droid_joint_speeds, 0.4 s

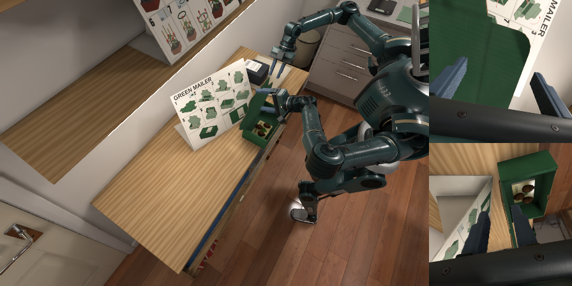R joints 99 50 -98 97 111 -62 -32, 508 -150 1053, 13 49 -86, -96 27 1, 31. L joints 102 39 -111 124 19 -63 7, 532 72 1088, 88 -26 -41, 39 -11 91, 88. Torso joints 438. Base. Camera 496 814 1863, 17 -50 -85, -95 -32 0

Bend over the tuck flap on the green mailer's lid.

[0.00, 0.00, 0.00, 0.00, 0.00, 0.00, 0.00, 0.72, -0.09, -0.10, 0.01, -0.25, -0.05, 0.13, -0.01, 0.23, 0.000, 0.000, 0.000, 0.000]
